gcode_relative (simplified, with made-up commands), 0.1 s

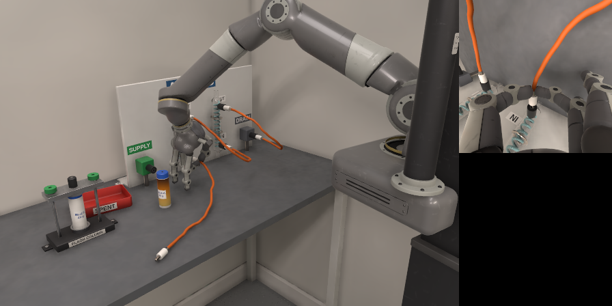R 680 250 75, 27 -39 -88, -22 86 -45, 2, tips 0 -17 158, 30 95 176, 0 9 162, -30 95 176. Base. Camera -454 780 581, 81 -47 -35, -50 -86 -2

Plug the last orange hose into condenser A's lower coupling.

G91 G1 X2.4 Y-0.6 Z-1.3 A-0.1 B0.0 C0.2 S0.0
